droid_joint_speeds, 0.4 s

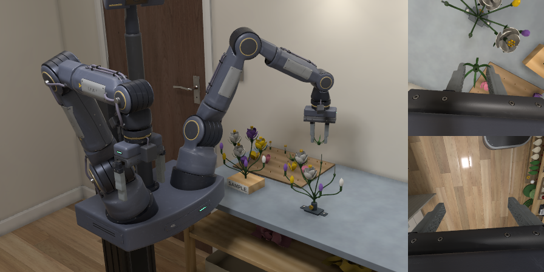R joints 23 -2 18 92 -19 89 -5, 359 -337 416, 0 0 -100, 0 100 0, 110. L joints -1 19 -56 92 3 61 62, 335 529 252, 0 0 -100, -91 -41 0, 36. Torso joints 573. Base. Camera 1239 -1063 973, -63 68 -36, 74 67 -4

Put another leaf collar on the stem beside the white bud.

[0.00, 0.00, 0.00, 0.00, 0.00, 0.00, 0.00, 0.00, -0.29, 0.33, 0.03, -0.25, 0.19, 0.12, 0.53, 0.68, 0.000, 0.000, 0.000, 0.000]
